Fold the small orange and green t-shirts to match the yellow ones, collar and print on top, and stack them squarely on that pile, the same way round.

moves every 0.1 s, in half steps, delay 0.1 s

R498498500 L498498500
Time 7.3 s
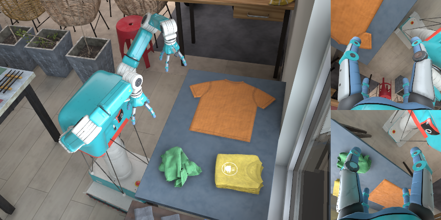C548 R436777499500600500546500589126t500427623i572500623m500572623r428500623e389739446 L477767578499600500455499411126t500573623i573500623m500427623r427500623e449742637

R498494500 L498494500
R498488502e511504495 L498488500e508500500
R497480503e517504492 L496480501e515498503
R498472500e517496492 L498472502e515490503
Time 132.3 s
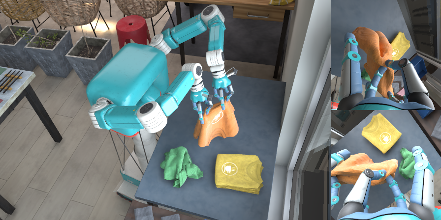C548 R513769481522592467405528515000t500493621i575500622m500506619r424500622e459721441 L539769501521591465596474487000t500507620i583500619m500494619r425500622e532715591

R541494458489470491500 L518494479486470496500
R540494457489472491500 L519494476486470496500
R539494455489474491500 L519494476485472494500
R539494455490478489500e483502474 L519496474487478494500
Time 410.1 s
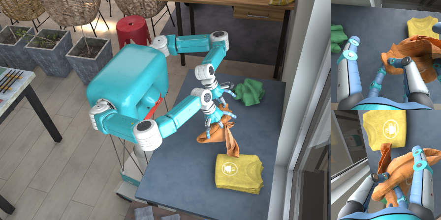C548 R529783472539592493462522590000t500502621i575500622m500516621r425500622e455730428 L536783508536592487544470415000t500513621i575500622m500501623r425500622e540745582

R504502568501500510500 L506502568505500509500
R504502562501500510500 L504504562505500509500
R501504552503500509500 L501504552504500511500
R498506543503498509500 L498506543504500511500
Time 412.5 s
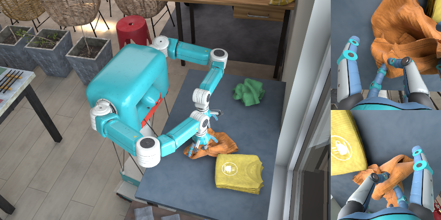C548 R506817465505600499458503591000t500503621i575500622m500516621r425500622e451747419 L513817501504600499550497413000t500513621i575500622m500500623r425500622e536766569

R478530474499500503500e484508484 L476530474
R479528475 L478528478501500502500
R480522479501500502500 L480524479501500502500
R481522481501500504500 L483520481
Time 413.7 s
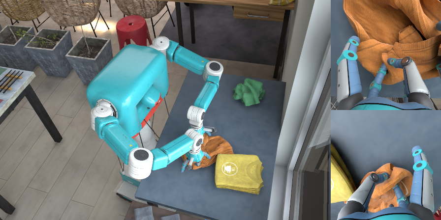C548 R496832454500600500458500591000t500503621i575500622m500516621r425500622e443754411 L503832490499600500550500413000t500513621i575500622m500500623r425500622e528775557

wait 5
Rt500524477m500464471
Rt500512487i506500497m500473482r494500497
Rt500489499i515500491m500492497r488500494
Rt500479502m500507502r485500491
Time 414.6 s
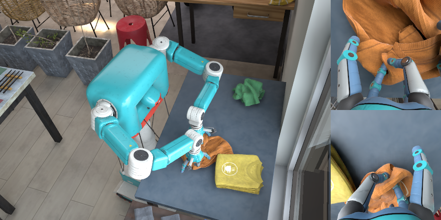C548 R496832453500600500458500591001t500502621i576500622m500516621r424500622e443754411 L503832490500600500550500413000t500513621i575500622m500500623r425500622e528775557

Rt500475502i511500493m500512503
Rt500478502i510500492m500515504r494500495
Rt500490501m500508502r495500496
Rt500499501m500502501
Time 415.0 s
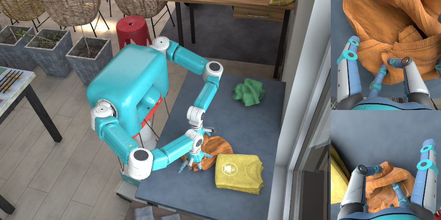C548 R496832453500600500458500591033t500476623i593500612m500523622r412500615e443754411 L503832490500600500550500413000t500513621i575500622m500500623r425500622e528775557

Ri502500498
Rt500502500
Ri502500498r497500497
Rr497500497
Ri502500498
R498494501i502500498r498500498
R498492501i502500498r497500498
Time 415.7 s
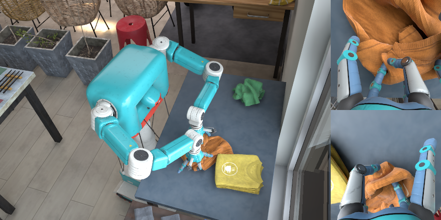C548 R496832453500600500458500591036t500475623i592500612m500525623r409500613e443754411 L503832490500600500550500413000t500513621i575500622m500500623r425500622e528775557

R498490501i502500498
R498488501
R498486501r497500497
R498488501r497500497
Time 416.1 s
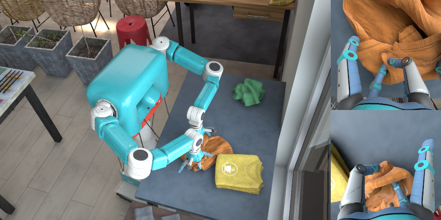C548 R496831453500600500458500591036t500475623i590500614m500525623r408500612e443753411 L503832490500600500550500413000t500513621i575500622m500500623r425500622e528775557

R498490501r497500497
R500490500
hold
R498496501
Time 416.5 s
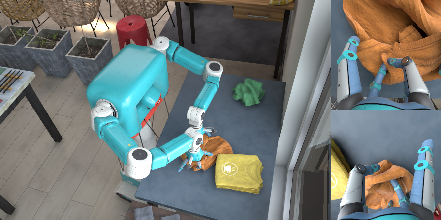C548 R496829453500600500458500591036t500475623i590500614m500525623r409500613e442752411 L503832490500600500550500413000t500513621i575500622m500500623r425500622e528775557

hold
hold
Rt500501500i506500495m500499500r495500496
Rt500505500m500494500
R500498500
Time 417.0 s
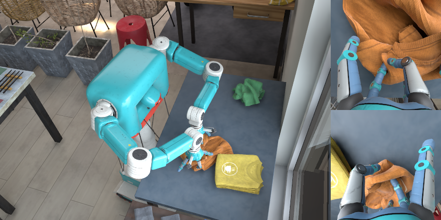C548 R496829453500600500458500591035t500476623i592500612m500524623r407500612e442752411 L503832490500600500550500413000t500513621i575500622m500500623r425500622e528775557

Rt500505500i503500497m500494500
Rt500505500m500494500
Rt500505500m500494500
Rt500505500m500494500
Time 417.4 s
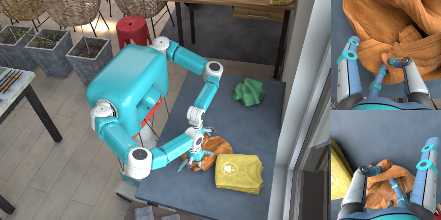C548 R496829453500600500458500591022t500482623i594500611m500517624r404500609e442752411 L503832490500600500550500413000t500513621i575500622m500500623r425500622e528775557

Rt500505500m500494499
Rt500505500m500494499
Rt500505500m500494500
Rt500505500m500495500
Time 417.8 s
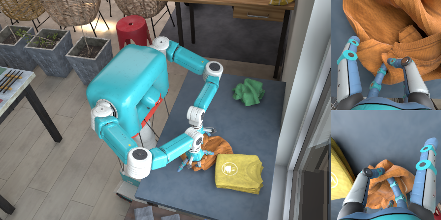C548 R496829453500600500458500591009t500488623i593500611m500511623r404500609e442752411 L503832490500600500550500413000t500513621i575500622m500500623r425500622e528775557

Rt500505500m500495500
Rt500505500m500494500
Rt500506499m500492501
Rt500507499m500491500
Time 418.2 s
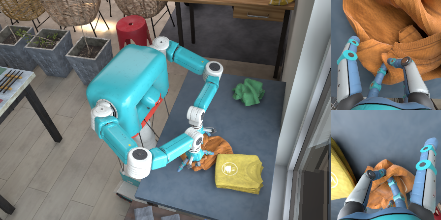C548 R496829453500600500458500591002t500492624i593500611m500508625r404500609e442752411 L503832490500600500550500413000t500513621i575500622m500500623r425500622e528775557

Rt500508499m500490499
Rt500510494m500482491
Rt500523483i501500500m500461474r502500502
Rt500534471i498500502m500449452r505500504
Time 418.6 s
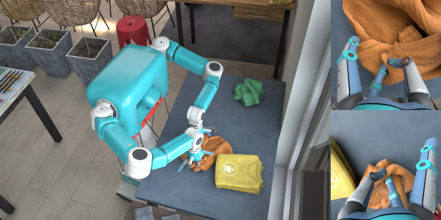C548 R496829453500600500458500591000t500492626i593500611m500506627r404500609e442752411 L503832490500600500550500413000t500513621i575500622m500500623r425500622e528775557

R499498503t500538468i495500504m500449447r507500506
R501498502i495500504
R503498501i494500504r505500504
R503496501r505500504
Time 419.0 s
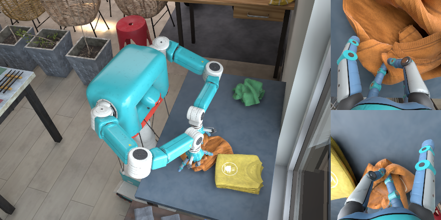C548 R496829454500600500458500591000t500491626i589500615m500504627r410500614e443752411 L503832490500600500550500413000t500513621i575500622m500500623r425500622e528775557

R501496504i497500502
R501498504i495500503r503500502
R503498501i494500503
Ri496500503
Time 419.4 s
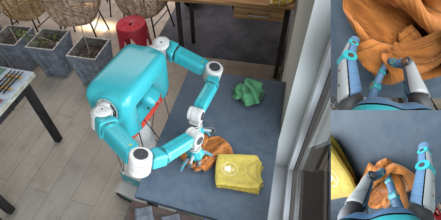C548 R497829454500600500458500591000t500491626i584500618m500504627r415500617e443753412 L503832490500600500550500413000t500513621i575500622m500500623r425500622e528775557

Ri496500502r501500501
hold
Ri500500499
Ri499500500
Ri497500501
Ri496500502r499500499
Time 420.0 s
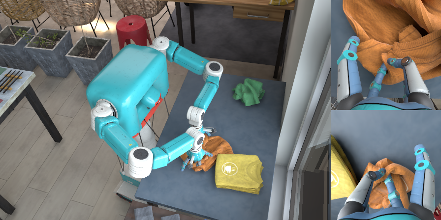C548 R497829454500600500458500591000t500491626i578500621m500504627r417500619e443753412 L503832490500600500550500413000t500513621i575500622m500500623r425500622e528775557

hold
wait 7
R497492503 L499490503
R494488506 L498484505
R491480510500502500500 L496474508
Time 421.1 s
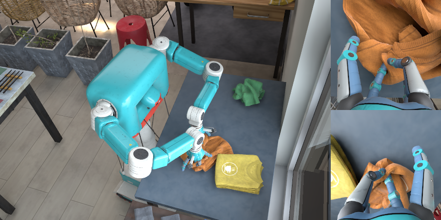C548 R497829454500600500458500591000t500491626i575500622m500504627r419500620e443752412 L503832490500600500550500413000t500513621i575500622m500500623r425500622e528775557

R487476513 L497466510502502499500
R484472516500502500500 L496462512
R484472516498504501500 L494462513500502500500
R482472517498506501500 L494464515500502500500
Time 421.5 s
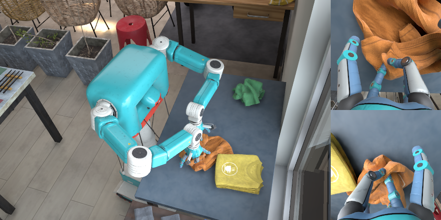C548 R495824456500600500459500591000t500491626i575500622m500504627r419500620e443750411 L502826492500600501549501413000t500513621i575500622m500500623r425500622e530772558

R483472518500506500500 L497466516500504500500
R484472520500508500500e498478501 L497468516500508500500
R482472521500512500500 L495468516500512500500
R482472523500512500500 L496470518500514500500
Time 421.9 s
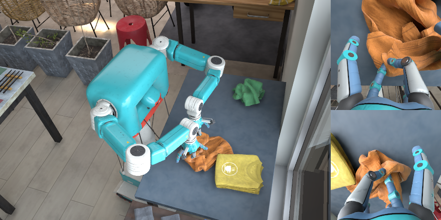C548 R492819460500600500464500593000t500491626i575500622m500504627r419500620e442746412 L501819495500600500546500411000t500513621i575500622m500500623r425500622e531768560

R481472524500512500500 L496472518500514500500
R482472523500512500500 L496474518500512500500
R484474522500512500500t500537468 L496478518500510500500
R487480517501510502500 L497482516500508500500
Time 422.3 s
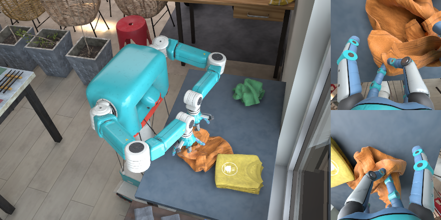C548 R488813465500600500473500596000t500491626i575500622m500504627r419500620e443742412 L501813498500600500537500407000t500513621i575500622m500500623r425500622e533765562

R489486512501506502500 L498486511500506500500
R494492508 L498492505502504499500
hold
R498496501 L498498501
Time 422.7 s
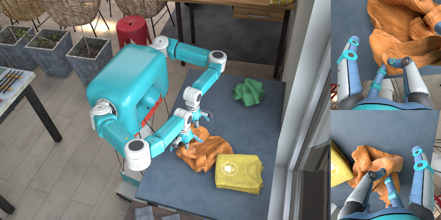C548 R486811468499600500477500597000t500491626i575500622m500504627r419500620e443741413 L501811501500600500532500405000t500513621i575500622m500500623r425500622e534763563

hold
hold
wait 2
R496494506499504498500 L501492502498502501500
R494488508499508498500 L501488504498506501500
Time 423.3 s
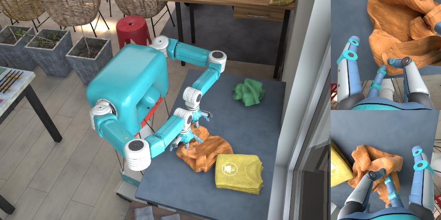C548 R486810468499600500477500597000t500491626i575500622m500504627r419500620e443741413 L500811501500600501532501405000t500513621i575500622m500500623r425500622e534763563

R492482513500510500500 L502482506499510498500
R490480514500512500500 L504480507499512498500
R489476518500516500500 L507476508500514500500
R487474523500518500500 L510472509500516500500
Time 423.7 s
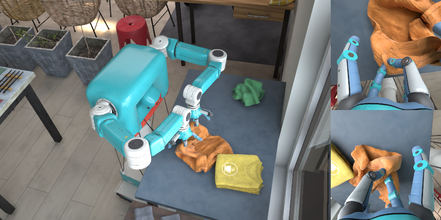C548 R485808470500600500484500599000t500491626i575500622m500504627r419500620e443739414 L501808501500600500526500403000t500513621i575500622m500500623r425500622e535762564

R486470528500520500500 L510470511500520500500
R488468532500524500500 L513468513500522500500
R487466536500528500500 L515466514500526500500
R488466540500530500500e514470523 L515466514500528500500
